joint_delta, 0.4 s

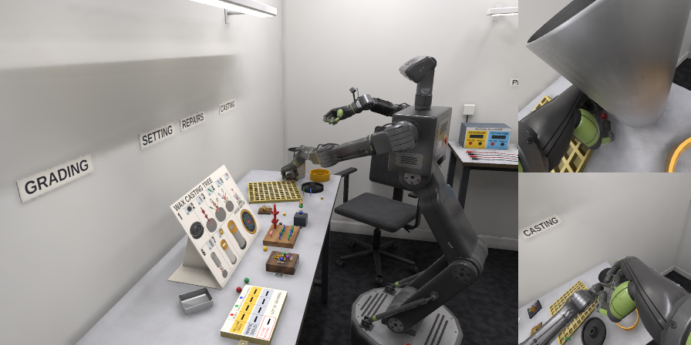R joints 79 56 -64 126 52 -61 114, 509 -99 320, 28 77 -57, 94 -35 -1, 8, tips 18 30 106, 18 64 107, 6 43 74, -10 40 66, -21 39 59. L joints 68 3 -81 44 42 -50 62, 674 -2 -5, 2 -16 -99, -100 -8 -1, 12, tips 18 -27 106, 17 -66 108, 6 -43 74, -10 -40 66, -21 -39 59. Torso joints 452. Base. Camera -376 1607 697, 59 -74 -32, -79 -61 -3

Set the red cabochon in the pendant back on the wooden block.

Ri500500500m500500500r500500500l500500500 L500504501507500497501494t500496501i501504500m500500500r500500499l500500500 B500500500
